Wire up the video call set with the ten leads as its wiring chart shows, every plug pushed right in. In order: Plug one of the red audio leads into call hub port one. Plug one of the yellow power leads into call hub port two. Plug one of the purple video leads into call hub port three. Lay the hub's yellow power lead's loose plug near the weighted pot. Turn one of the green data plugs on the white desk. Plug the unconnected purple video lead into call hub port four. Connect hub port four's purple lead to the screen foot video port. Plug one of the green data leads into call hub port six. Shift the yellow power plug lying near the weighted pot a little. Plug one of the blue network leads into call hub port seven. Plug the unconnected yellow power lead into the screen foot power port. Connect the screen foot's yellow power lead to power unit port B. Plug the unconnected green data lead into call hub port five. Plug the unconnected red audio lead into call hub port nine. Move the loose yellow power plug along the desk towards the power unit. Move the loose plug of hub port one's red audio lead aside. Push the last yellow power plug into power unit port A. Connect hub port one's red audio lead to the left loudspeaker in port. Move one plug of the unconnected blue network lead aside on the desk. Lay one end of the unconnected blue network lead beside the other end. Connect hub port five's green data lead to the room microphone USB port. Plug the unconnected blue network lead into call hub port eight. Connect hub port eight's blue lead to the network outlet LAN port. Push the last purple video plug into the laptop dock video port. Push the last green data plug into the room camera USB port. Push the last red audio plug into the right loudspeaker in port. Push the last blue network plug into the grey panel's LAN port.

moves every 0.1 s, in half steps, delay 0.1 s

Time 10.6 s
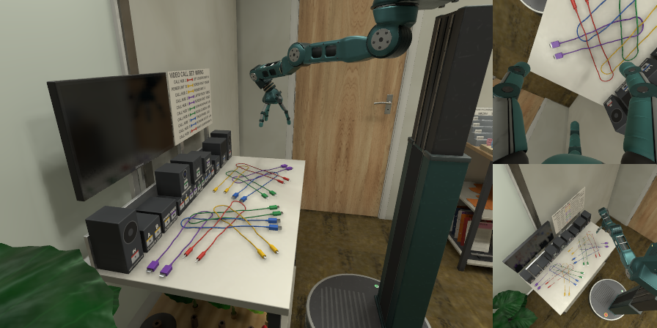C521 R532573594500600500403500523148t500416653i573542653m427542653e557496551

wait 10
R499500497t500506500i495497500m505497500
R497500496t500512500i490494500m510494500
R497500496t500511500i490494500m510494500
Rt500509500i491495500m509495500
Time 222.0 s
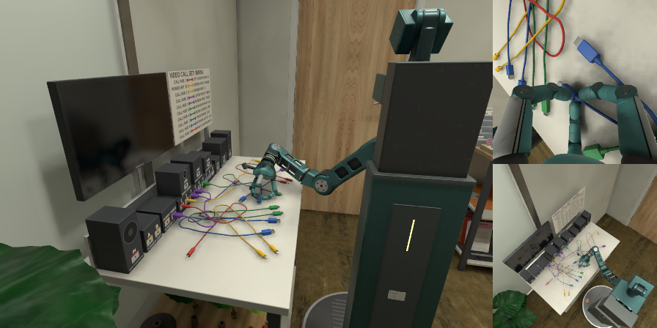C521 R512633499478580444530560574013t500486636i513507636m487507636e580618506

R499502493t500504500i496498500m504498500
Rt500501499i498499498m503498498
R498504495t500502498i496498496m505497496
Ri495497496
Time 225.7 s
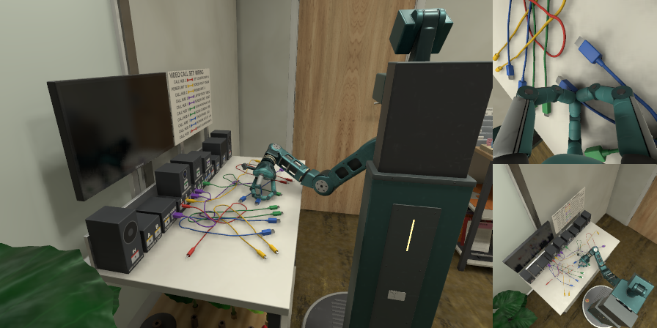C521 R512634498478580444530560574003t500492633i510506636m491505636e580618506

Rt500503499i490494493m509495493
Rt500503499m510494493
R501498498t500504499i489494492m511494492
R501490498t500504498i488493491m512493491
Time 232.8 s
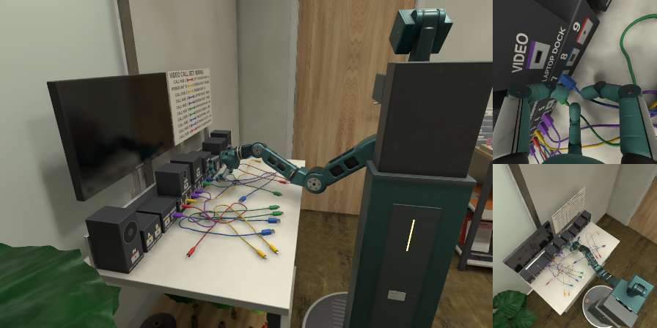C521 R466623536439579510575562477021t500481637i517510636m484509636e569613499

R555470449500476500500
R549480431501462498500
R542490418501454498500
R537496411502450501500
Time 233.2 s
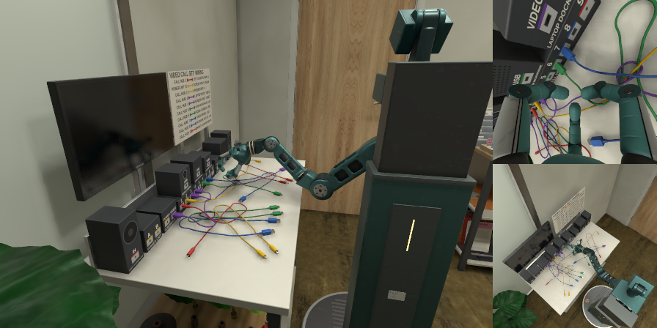C521 R477616525438578501578562490021t500481637i516510636m484509636e576619497

R536498408502446501500
R537498406501446498500
R536500408501446498500
R536502408500446500500
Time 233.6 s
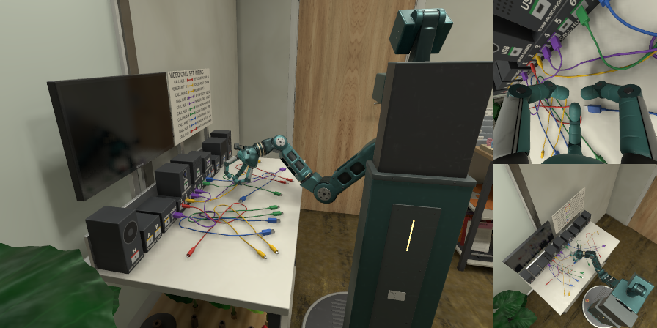C521 R486616504442579479576562521021t500481637i516509636m484509636e579622496

R536504408500446500500
R535506405502446501500
R535508405502446501500
R535508405501448498500
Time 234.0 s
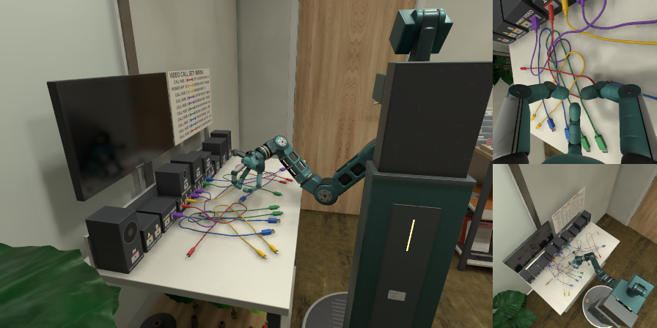C521 R494616484454579460561561550021t500481637i516509636m484509636e578622493

R535508405501448498500
R534510407500446500500
R534514407500446500500
R534514407503448499500
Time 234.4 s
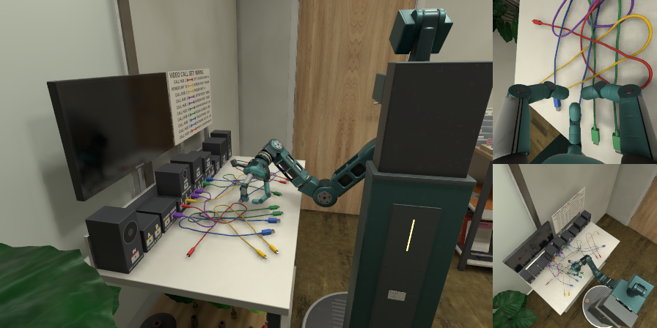C521 R502619463473580446537560571021t500481637i516509636m484509636e575622488

R535516405503448499500
R534518407500450500500
R534520412500452500500
R531518417502454501500
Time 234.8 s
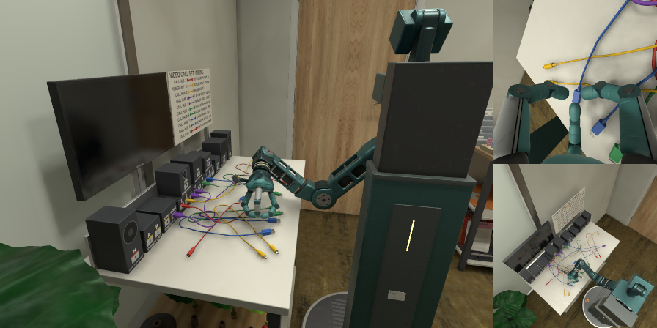C521 R510622442495581441507559580021t500481637i516509636m484509636e571619480

R523514438502466501500
R515510463501478498500
R506504483
R503500495500498500500
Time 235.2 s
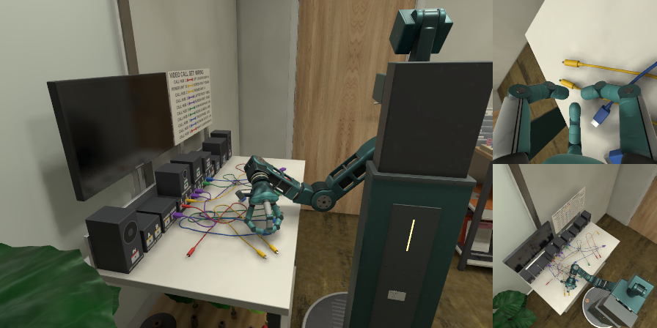C521 R516626428511581443485558580021t500481637i516509636m484509636e567617473

hold
hold
R502508492500496500500
R505518485500490500500
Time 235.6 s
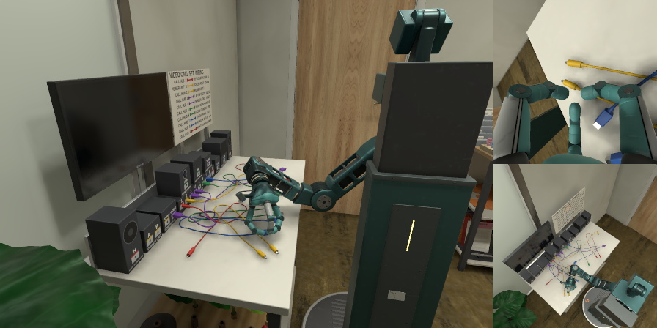C521 R516626427511581443484558580021t500481637i516509636m484509636e567617472

R508526479500486500500
R508532479500488500500
R504526488500492500500
R502516496t500503500i498499500m502499500
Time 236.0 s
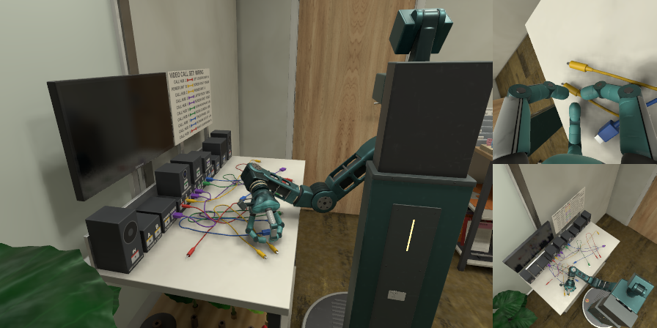C521 R518631423516581444478558578021t500481637i516509636m484509636e567617470

R500508500t500505500i496498500m504498500
R500506500t500505500i496498500m504498500
Rt500504500i496498500m504498500
Rt500504500i496498500m504498500
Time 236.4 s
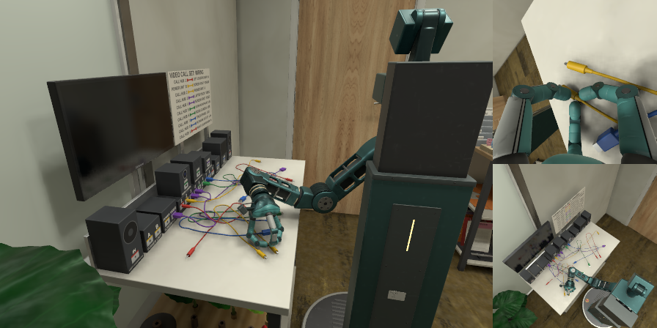C521 R518633423517581444476558578014t500485637i514508636m487508636e567617470

Rt500504500i496498500m504498500
Rt500499500i496498500m499500500
Rt500500499i499500499m501499499
Rt500503498i495497496m505497497
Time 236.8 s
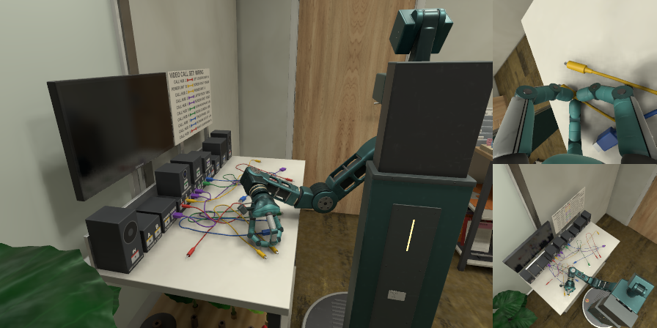C521 R518633423517581444476558578008t500488637i510506637m489507637e567617470

Rt500504498i496498496
hold
Ri495497496m505497497
Ri494496494m506497496
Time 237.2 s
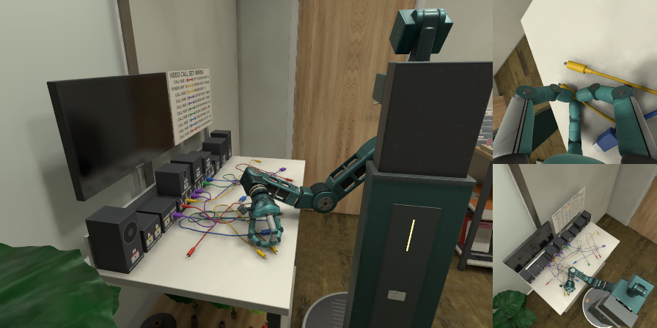C521 R518634423517581444477558578006t500489635i510506637m489506636e567617470

R500500500i493496494m506496496
R500494500t500502499i492496493m507496495
R500486500i491495493m508496495
R501470498500502500500t500502500i490495492m509495494
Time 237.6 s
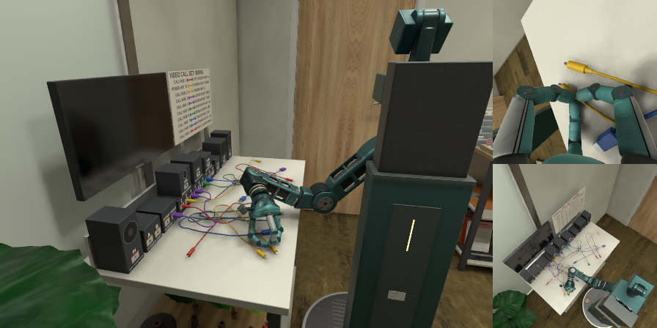C521 R518633423517581444477558578005t500491634i510506637m490506636e567617470

R497460496500504500500t500504498i492495494
R490460488500512500500t500504498i491495493m510495493
R484466478500524500500t500504498i490494493
R477478466500536500500t500504498i489494492m511494492
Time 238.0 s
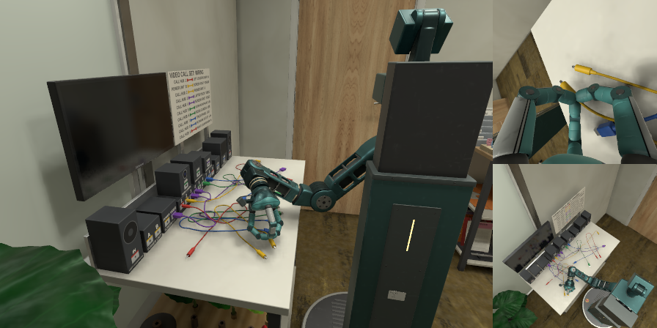C521 R517626422514581444480558579002t500493633i509505636m490506636e565615469

R470490458499546502500t500505498i488493491m512493491
R465498453499550502500t500505497i487493490m513493490
R464500452500550500500t500506496i487492489m514492489
R467502454500548500500t500507496i486492488m514492488
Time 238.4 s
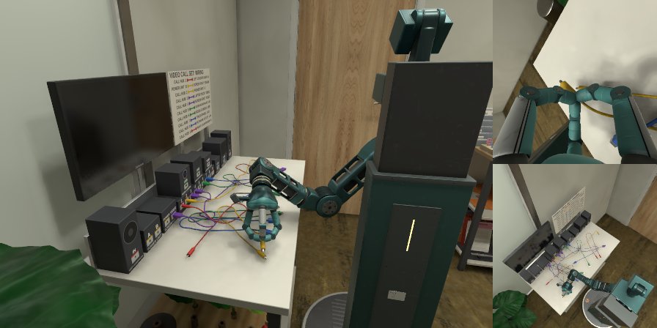C521 R510623413496582442506558581001t500494633i509505636m491505637e570619466

R471504460499542502500i485491487m515491487
R479504471499532502500t500507495m516491487
R488504480499522502500t500508495i484491486m516491486
R494504490t500507495i485491487m515491487
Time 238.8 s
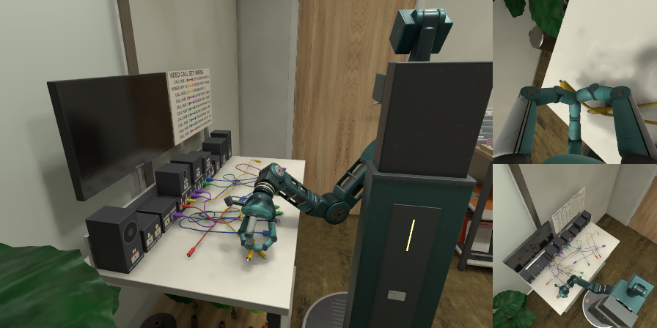C521 R503623405479582446530558576001t500494634i509505637m491505637e575623460

hold
hold
hold
R500500500500502500500t500505497i487492490m513492490
hold
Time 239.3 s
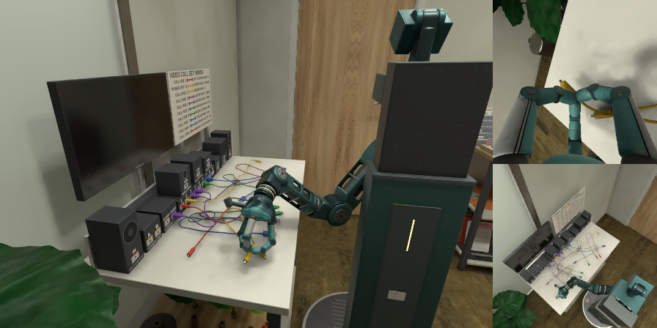C521 R502624403476581447533558574001t500494634i509505637m491505637e576623459

R502500501
R501500503t500506496i487492489m513492489
R500500504 B499500500
R502500505 B498500500
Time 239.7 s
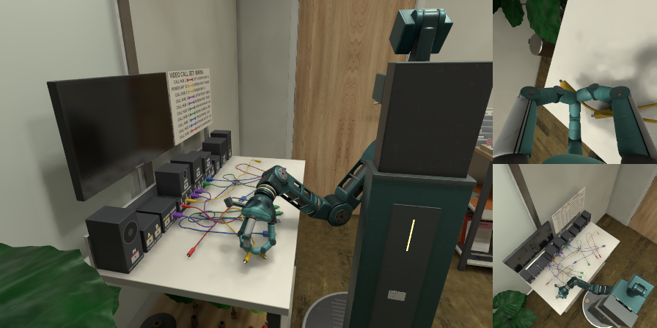C521 R502624404476581447534558574001t500494634i509505637m491505637e576623459

R502500505 B497500500
R502500505 B496500500
R503500508 B495500500
R502500510 B495500500
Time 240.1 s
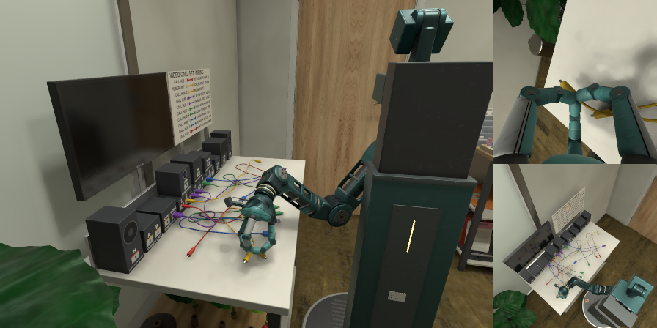C521 R502624404476581447534558574001t500494634i509505637m491505637e576624459

R503500511 B494500500
R503500511 B494500500
R504500513 B493500500
R503498515 B492500500
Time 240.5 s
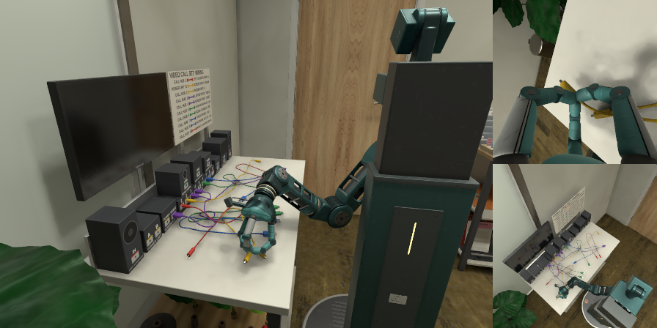C521 R502624403476581447534558574001t500494634i509505637m491505637e576624457

R503500517 B492500500
R503500517 B491500500
R505500521 B490500500
R505500521 B490500500
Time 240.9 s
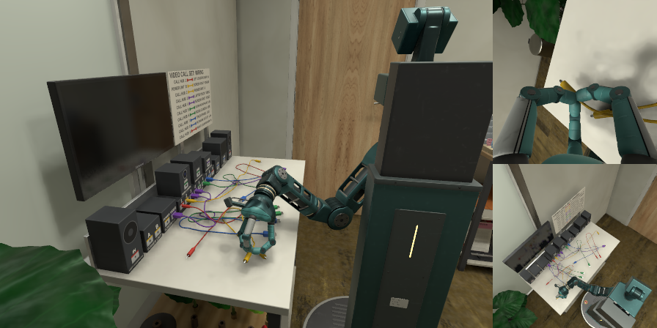C521 R502624404476581447534558574001t500494634i509505637m491505637e576625456

R505500521 B489500500
R504500522 B489500500
R504500522 B488500501
R506500523 B487500501
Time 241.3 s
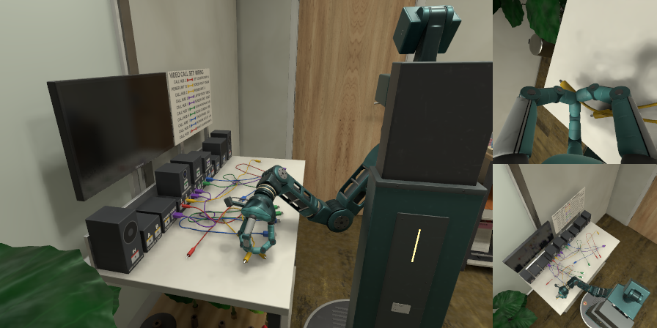C521 R502624404475581447534558574001t500494634i509505637m491505637e575626453

R507500526 B487500500
R507500526 B487500500
R507498526 B486500500
R506500528 B486500500
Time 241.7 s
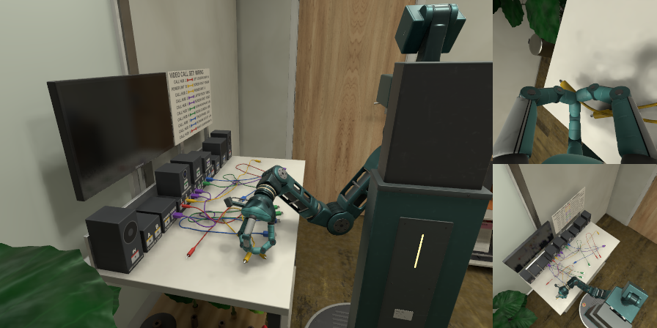C521 R502624404475581447534558574001t500494634i509505637m491505637e575627451

R506500528 B485500500
R507500530 B485500500
R507500530 B485500500
R506500532 B484500500
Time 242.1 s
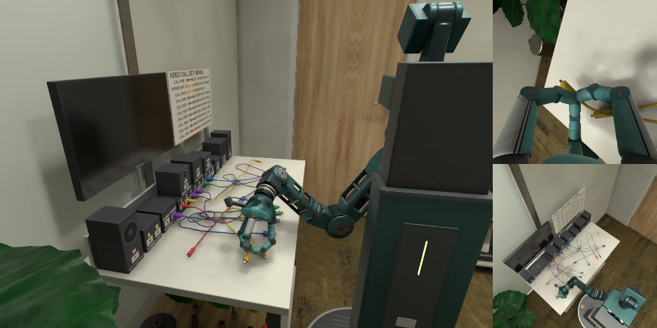C521 R502624404476581447534558574001t500494634i509505637m491505637e574627447

R507500530 B484500501
R507500530 B484500501
R509500531 B483500500
R508500533 B483500500
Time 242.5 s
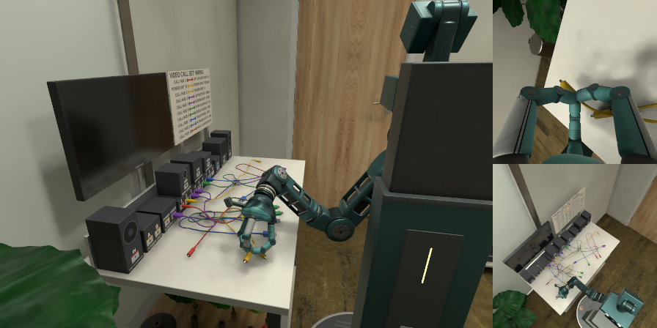C521 R502624404476581447534558574001t500494634i509505637m491505637e574628444

R508500533 B483500500
R508500533 B483500500
R507500535 B483500500
R508500533 B483500500
